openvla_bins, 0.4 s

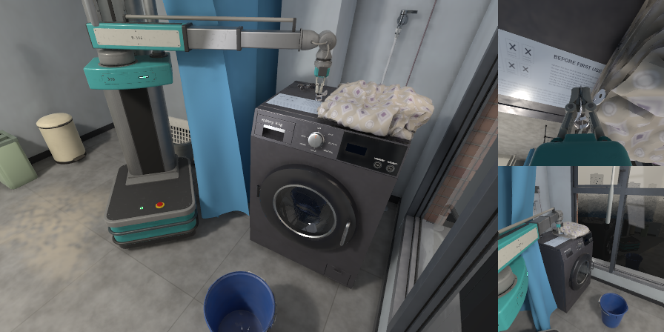R 300 -326 1131, 0 82 57, 99 10 -13, 1. Camera 1292, 1 -82 -57

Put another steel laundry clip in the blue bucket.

127 128 128 128 128 128 0
